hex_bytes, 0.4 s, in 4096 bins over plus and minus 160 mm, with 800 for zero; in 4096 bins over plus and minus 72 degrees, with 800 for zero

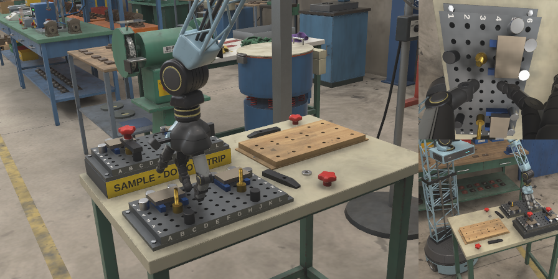R -69 507 1029, 0 100 0, -49 0 87, 34, tips 0 -30 176, 30 125 157, 0 28 178, -30 125 157. Camera 570, -2 35 94, 100 6 0

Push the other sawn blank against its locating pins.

84380C804800800800C5F800800800800800800800800800800800800
